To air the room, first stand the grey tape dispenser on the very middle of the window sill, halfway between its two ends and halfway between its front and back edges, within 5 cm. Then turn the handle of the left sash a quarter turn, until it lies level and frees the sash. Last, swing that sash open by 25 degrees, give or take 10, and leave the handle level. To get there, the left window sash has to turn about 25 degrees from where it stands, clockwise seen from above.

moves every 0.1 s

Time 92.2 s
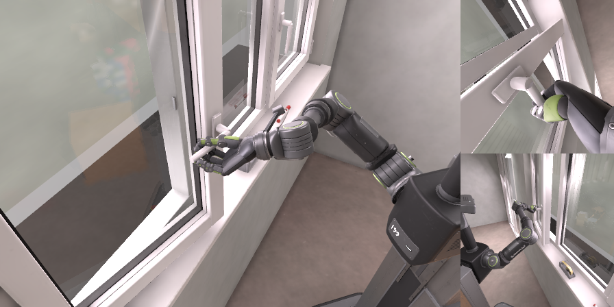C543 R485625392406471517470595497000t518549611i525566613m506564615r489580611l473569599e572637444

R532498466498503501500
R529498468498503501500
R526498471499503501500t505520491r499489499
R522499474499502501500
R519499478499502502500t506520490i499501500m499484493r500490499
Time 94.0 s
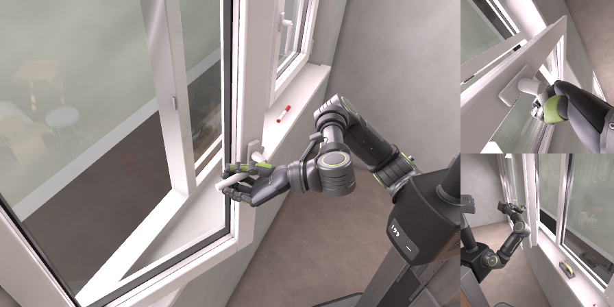C543 R500625373408470524469595499001t516546612i523563613m504565615r489581611l472570599e571631429

Rt501492499i500508501m500505500r500505500l500506499
Rt500482500i500511501m501509499r500510500l500511498
Rt500477502i501515500m501515499r500513500l499515496
Rt500476502i501517499m501516500r500513499l499518495
Ri501512499m502512500l499513496
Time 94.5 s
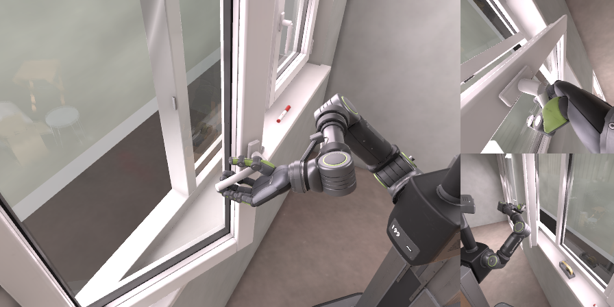C543 R500625373408470524468595498037t516526613i524579614m505579614r489595611l472584597e571631429

Ri501507500m502505501r500502500l500506498
Ri501502500m501501500r500499501
Rl500498501
R503499498r500498500l500497501
R510499493r500497500l500497501
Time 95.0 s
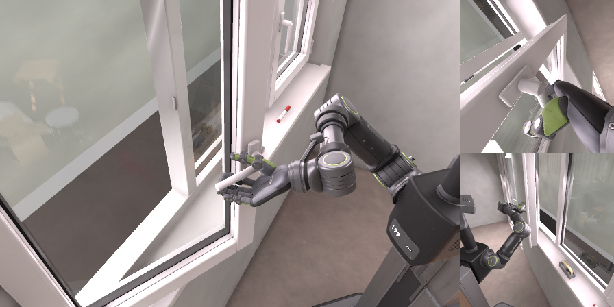C543 R501625373408470524468595498051t516516613i525584613m506584614r489597612l472589595e571631429

R519499487r500499499l500497501
R526499482r500497500l500497501
R530499481500499500500r500495500
R534499483500496500500r500495500
R537500486500493500500r500495500
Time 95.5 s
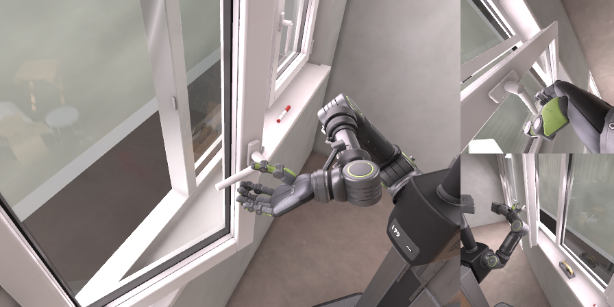C543 R510625367408470523468595498051t516516613i525584614m506584614r489592611l472585596e572628426

R537499491500490500500r500495500
R535499493500489500500r500495500
R529499495500490500500
R523499496500492500500
R513500497500495499500
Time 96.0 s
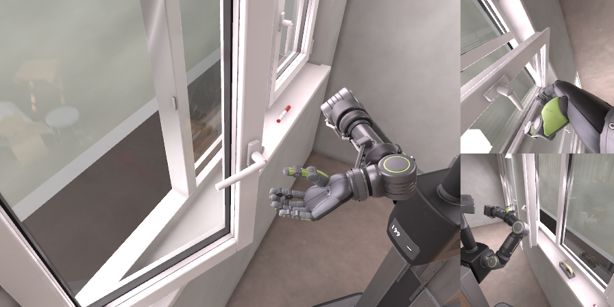C543 R527625362405470507469595493051t516516613i525584614m506584614r489585611l472585597e575627431

hold
hold
hold
hold
hold
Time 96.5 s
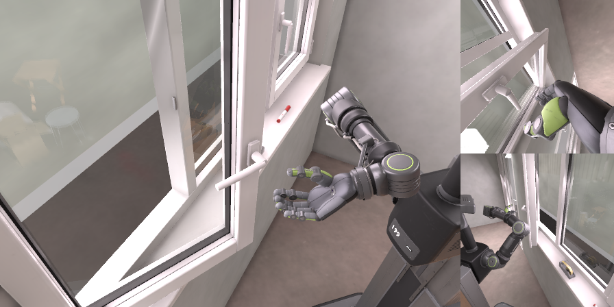C543 R528625362405470505470595492051t516516613i525584613m506584614r489585611l472585597e575627432

hold
hold
hold
hold
hold
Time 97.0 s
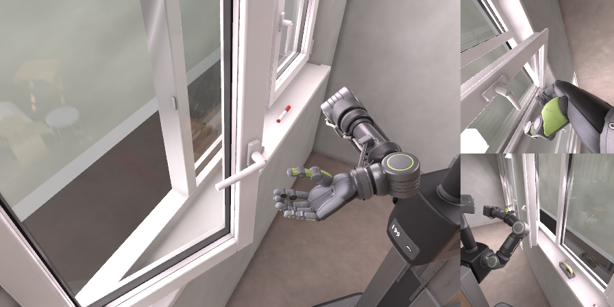C543 R528625362405470505470595492051t516516613i525584613m506584614r489585611l472585597e575627432

done
